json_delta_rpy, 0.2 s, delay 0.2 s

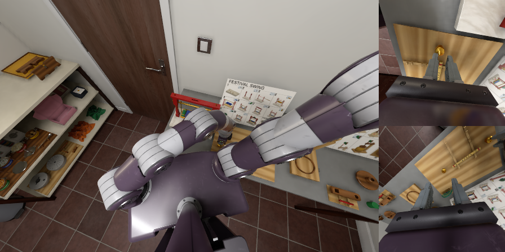R 79 -461 283, 0 1 -100, 82 58 1, 46. L 242 -278 83, -4 -7 -100, 85 -52 0, 21. Base. Camera 2 -17 855, 45 -9 -89, -21 -98 0

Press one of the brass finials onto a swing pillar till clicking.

{"left": {"position": {"x": -2.0, "y": 0.8, "z": -14.5}, "rotation": {"roll": 0.1, "pitch": -0.4, "yaw": 0.5}}}
